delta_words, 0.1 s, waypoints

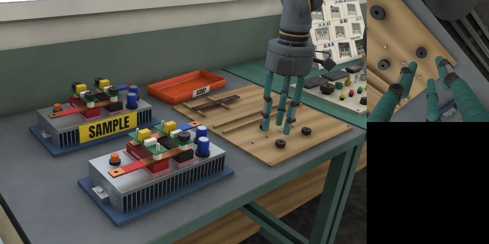R 250 416 837, 0 100 -2, 62 -1 -78, 41. Camera 494, 3 45 89, 100 -6 0

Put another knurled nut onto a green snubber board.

R right 17 down 15 away 13 tipaway 1
